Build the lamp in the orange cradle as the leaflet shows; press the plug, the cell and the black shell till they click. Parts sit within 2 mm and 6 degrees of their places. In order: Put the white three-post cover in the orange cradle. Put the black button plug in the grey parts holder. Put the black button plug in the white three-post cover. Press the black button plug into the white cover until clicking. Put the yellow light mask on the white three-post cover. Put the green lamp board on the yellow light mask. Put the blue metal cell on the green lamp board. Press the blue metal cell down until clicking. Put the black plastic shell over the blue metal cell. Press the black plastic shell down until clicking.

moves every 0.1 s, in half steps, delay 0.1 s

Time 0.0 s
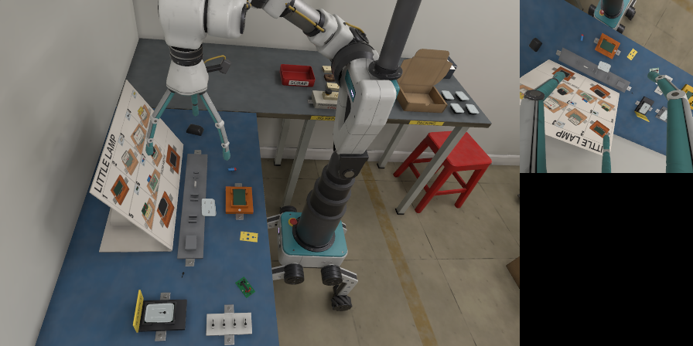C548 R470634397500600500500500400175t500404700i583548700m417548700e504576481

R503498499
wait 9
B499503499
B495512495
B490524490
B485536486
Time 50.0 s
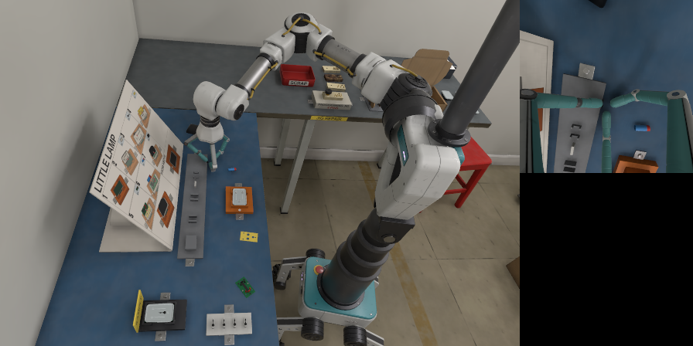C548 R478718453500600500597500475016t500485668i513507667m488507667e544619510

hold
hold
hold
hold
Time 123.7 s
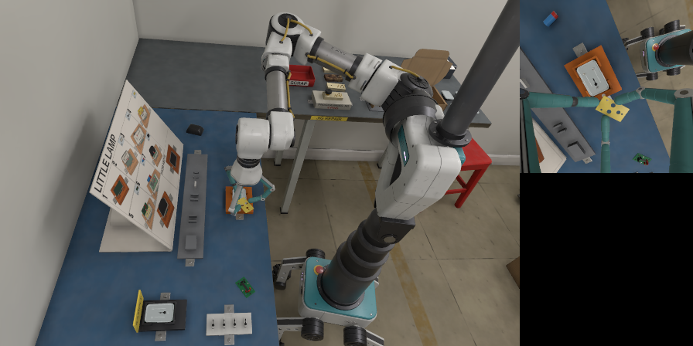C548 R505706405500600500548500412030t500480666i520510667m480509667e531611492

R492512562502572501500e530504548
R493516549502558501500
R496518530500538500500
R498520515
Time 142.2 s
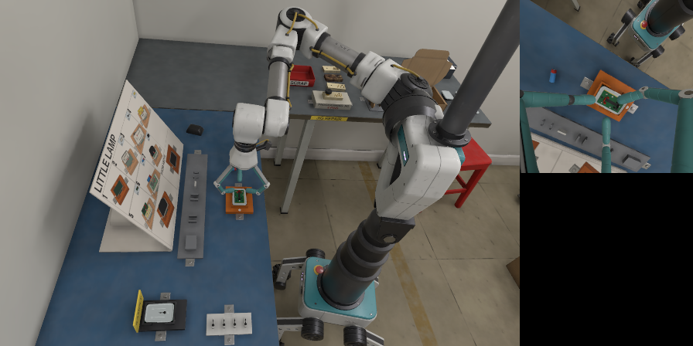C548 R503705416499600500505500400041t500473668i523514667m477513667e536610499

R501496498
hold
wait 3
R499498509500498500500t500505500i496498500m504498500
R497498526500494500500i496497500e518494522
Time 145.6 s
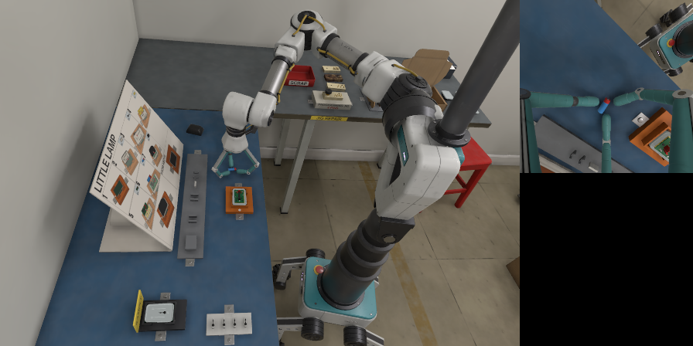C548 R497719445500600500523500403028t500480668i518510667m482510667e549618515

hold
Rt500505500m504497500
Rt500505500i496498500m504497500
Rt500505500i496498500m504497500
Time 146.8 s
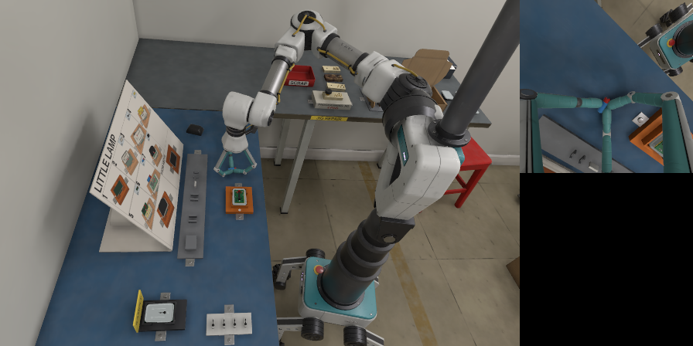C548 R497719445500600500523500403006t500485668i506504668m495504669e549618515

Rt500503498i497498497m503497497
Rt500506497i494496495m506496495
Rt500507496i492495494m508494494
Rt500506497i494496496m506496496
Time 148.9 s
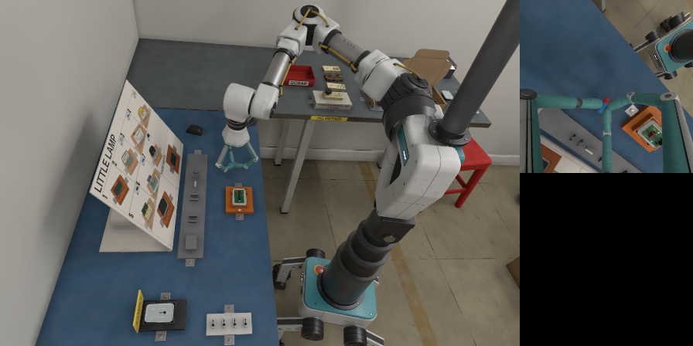C548 R498710441500600500542500409004t500487667i505504667m496504668e549613514

R520468426502406501500e467480465
R520472421500400500500e465482461
R521478420500398500500e464486458
R522486418500400500500
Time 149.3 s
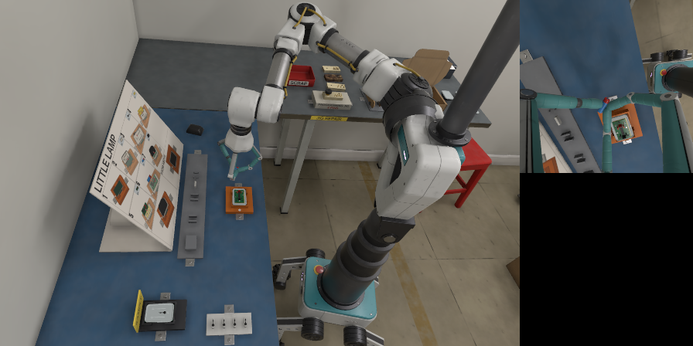C548 R501706430500600500579500439004t500487667i505504667m496504668e542610507

R522492418500402500500
R520500426500412500500
R517504438500426500500
R512512459498450499500
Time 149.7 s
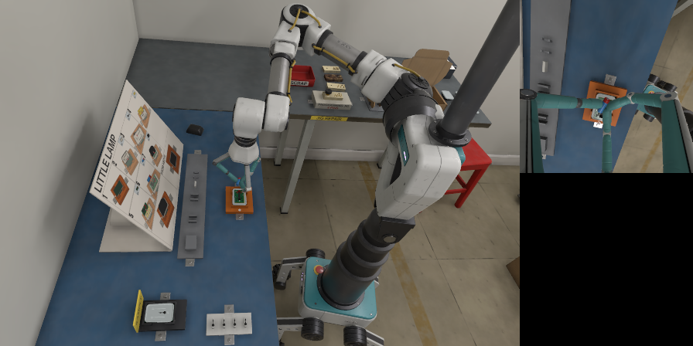C548 R504705418500600500599500488004t500487667i505504667m496504668e536610499

R509518477
R503516490
hold
hold
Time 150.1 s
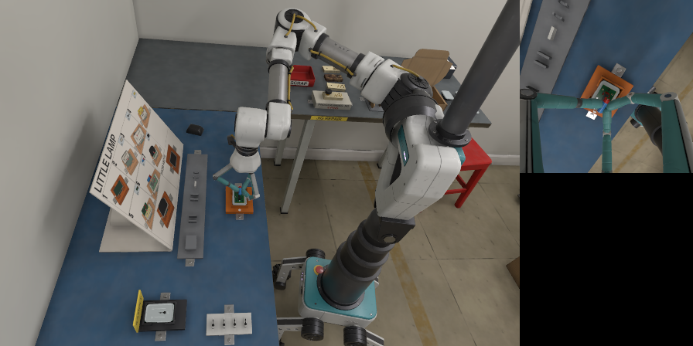C548 R505708414500600500600500505004t500487667i505504667m496504668e534612497

hold
R501498498502500501500
hold
hold
hold
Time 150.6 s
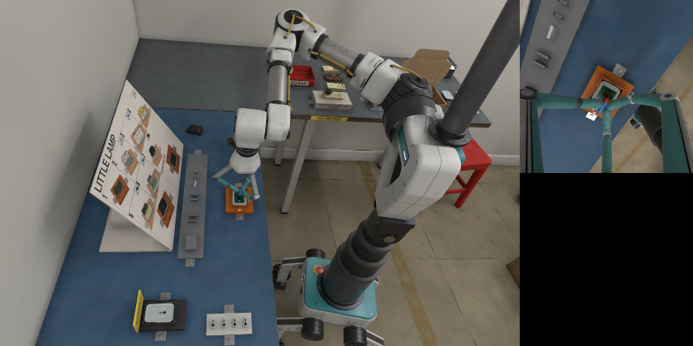C548 R505708414500600500600500505004t500487667i505504667m496504668e534612497

R502504497500498500500
R502510497500496500500
R502514497
R501514498
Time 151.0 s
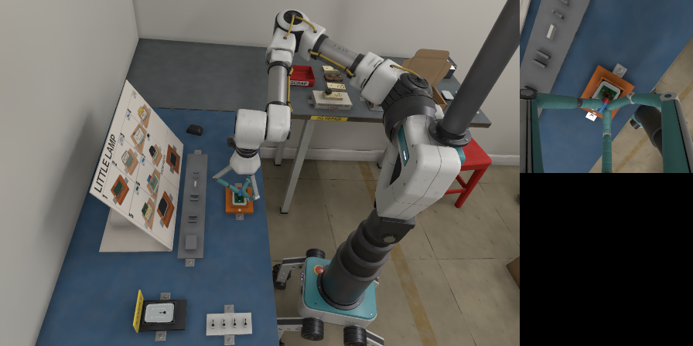C548 R505709413500600500600500506004t500487667i505504667m496504668e534613497

R501514498
R501514498e501504503
R502514497
R502512497
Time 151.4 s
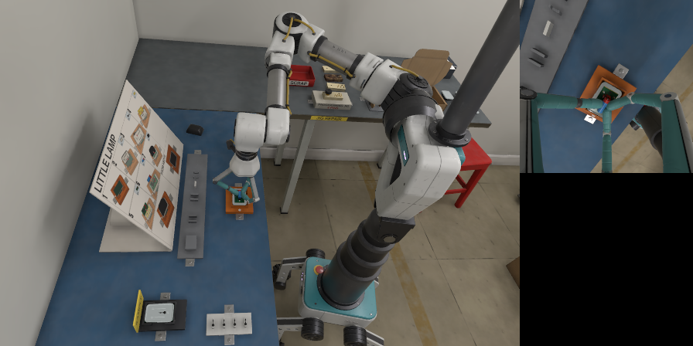C548 R504711414500600500600500507004t500487666i505504667m496504668e534613497

hold
R503508499
hold
Rt500504499i496496498
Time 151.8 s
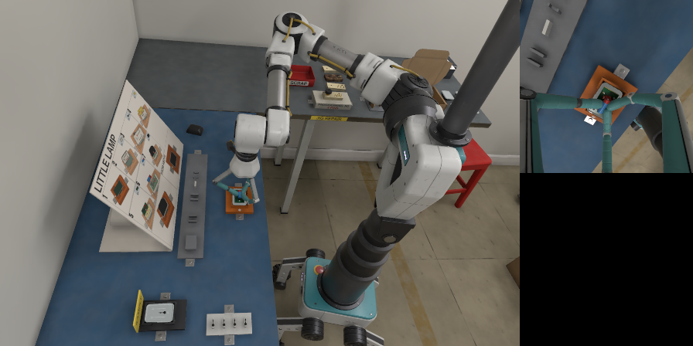C548 R504712413500600500600500507004t500487666i505504666m496504667e534614496

Rt500505498i495496497m505495497
Rt500506498i494495497m506495497
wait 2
R501504498t500505498i495496497m505496497
R501502498t500502500i501499499m499499499
R504500498t500498501i507503501m492503500
R504496498t500497502i509504502m490504501
R504492498t500496502i509503502m490504502
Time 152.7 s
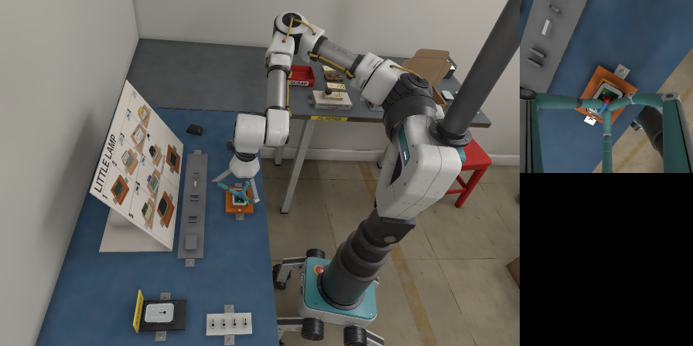C548 R504712413500600500600500507009t500485667i507506666m493506666e534614496

R501484498i507502502m493503502
R501474498t500499500i502501500m498501500
R501466498
R502468497i499500500m501499500
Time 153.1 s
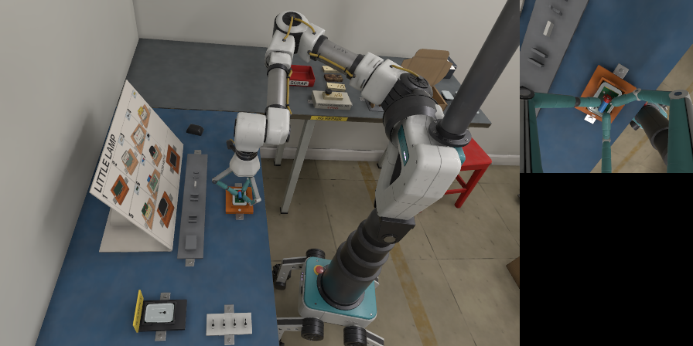C548 R504709413500600500600500507022t500483668i515509668m485509668e534612497

R502476497
R501484498
hold
R503496499
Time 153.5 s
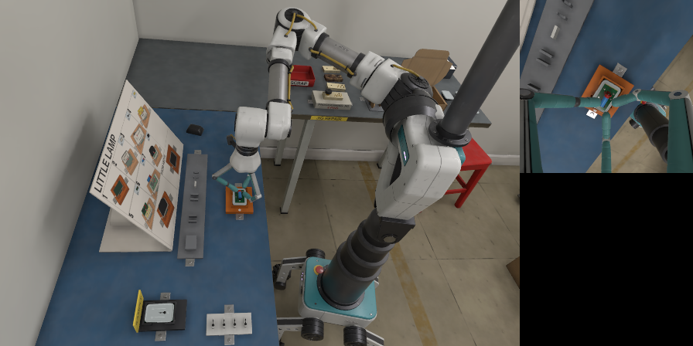C548 R504706413500600500600500507021t500483668i514509668m485508668e534610497

hold
hold
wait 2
R501498498500508500500t500505500i496497500m505498500
R501498498500518500500
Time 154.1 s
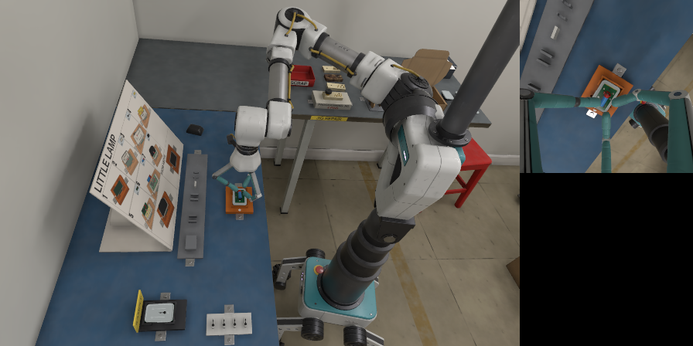C548 R505706414500600500600500506019t500484668i514508668m486508668e534610497

R499498497500530500500t500505500i495497500m505497500
R499498497500540500500t500505500i495497500m504497500
R499500497500546500500t500505500i495498500m504497500e502496504
R501500498502548501500t500505500i495497500m505497500
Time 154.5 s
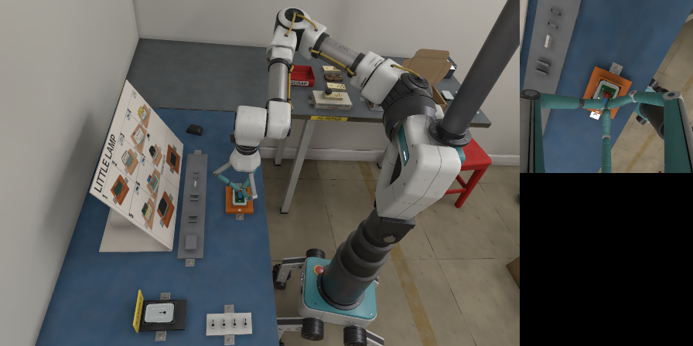C548 R504706413500600500599500486004t500491668i507504668m492504668e534610497

R501500498502548501500t500505500i495497500m505497500
R502498497502548501500t500502500i499500500m501500500
R501498498500550500500t500503498i496498497m504498497
R499498497500550500500t500504498
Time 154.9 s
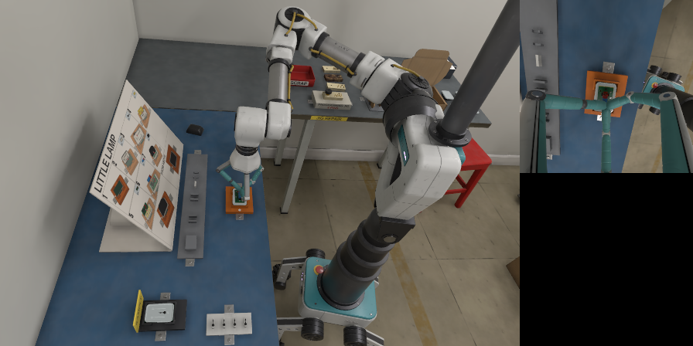C548 R504706414500600500591500459000t500494668i505503668m494503668e534610497

R499498497500550500500
R499500497500548500500i496497498
R501500498500548500500
R501500498500548500500e502496504
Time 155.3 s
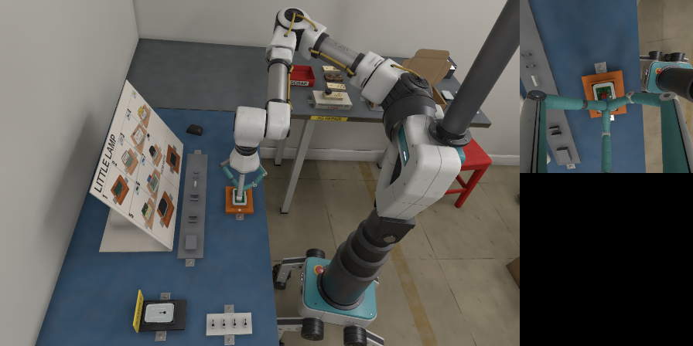C548 R504706413500600500576500435000t500495668i505503668m494503668e534611497

R501498498500550500500
R501498498500550500500
R499498497502550501500
R499500497502548501500
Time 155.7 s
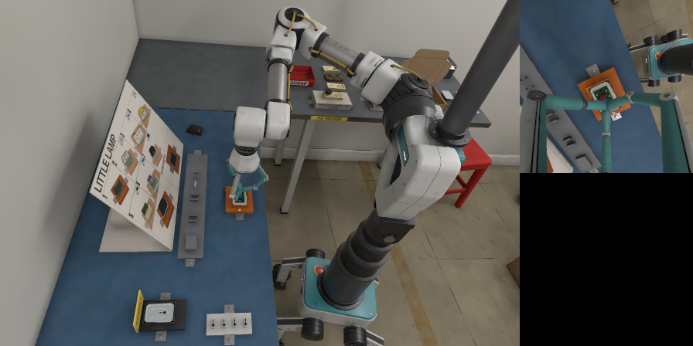C548 R504706414500600500555500417000t500495668i505503668m494503668e534610497

R499500497500548500500
R501500498500548500500
R501498498500550500500
R501500498500548500500
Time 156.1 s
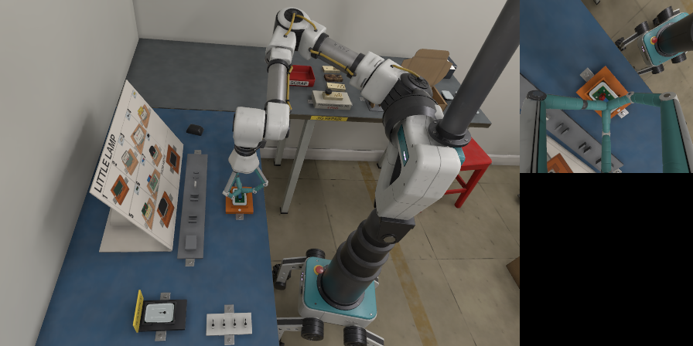C548 R504706414500600500530500405000t500495668i505503668m494503668e534611496

R499504497500544500500e500502500
R501510498500538500500
R501516498500526500500
R502520497
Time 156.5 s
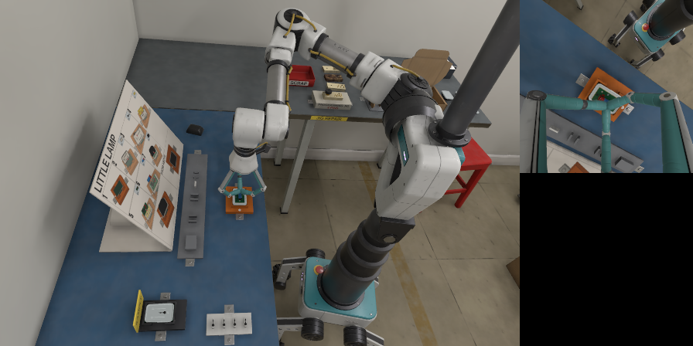C548 R503708414500600500508500400000t500495668i505503668m494503668e534611496

R502522497
R502522497
R504526498t500503498i494496497m506497497
R504528498t500506496i491495495m509495495
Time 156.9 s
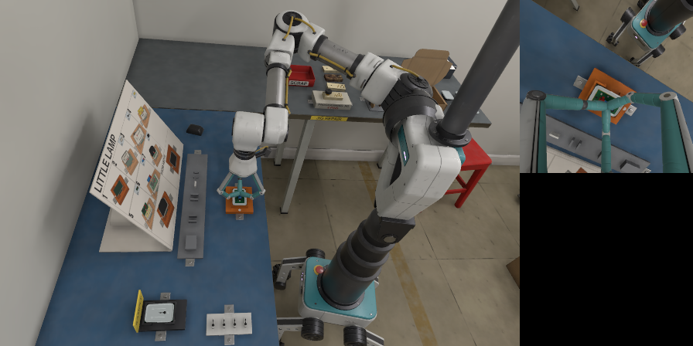C548 R503710413500600500505500400000t500495666i505503667m494503667e533613496

R504530498t500508496i489493494m511494494
R504534498i489494495
Rt500507498
R504532498
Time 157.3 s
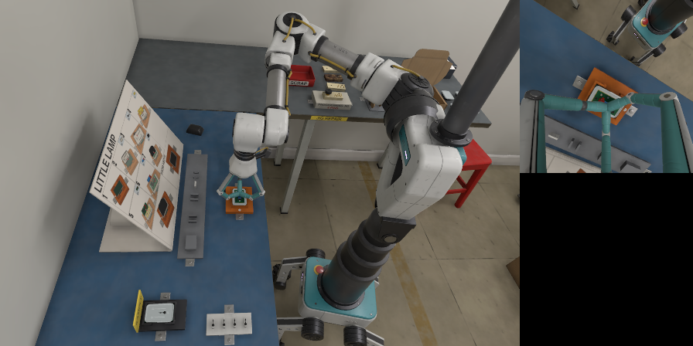C548 R503711413499600500505500400000t500496663i504503665m494503665e533614496

hold
hold
R505520499i491494497
R505508499t500501501i496497499m506497499
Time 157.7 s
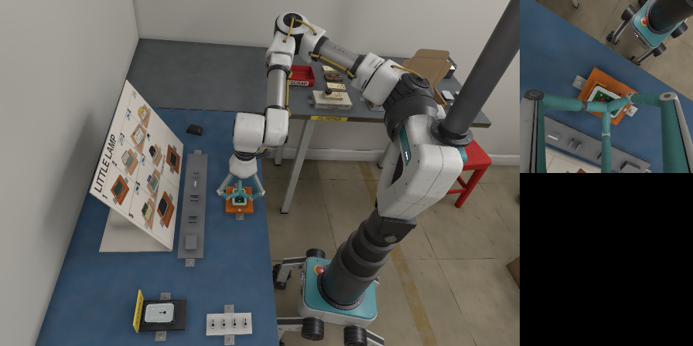C548 R503711413499600500505500400000t500496664i504503665m494503665e533614496

R505502499t500492503i506502501m496503501
R505496499t500486504i512506503m490507503
R505494499t500485504i512507503m488507503
R504492498t500486504i510505502m490506502
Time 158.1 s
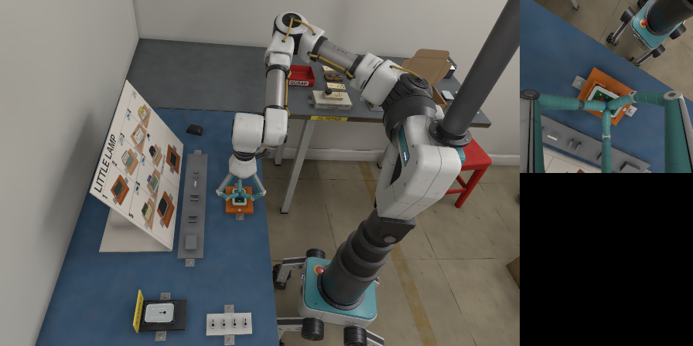C548 R503711413500600500505500400021t500484666i515509667m485509668e533613496

R503488499t500489503i504502500m497502500e503488502
R503482499t500492503i501500500
R503470499t500501500
R504464498t500504499
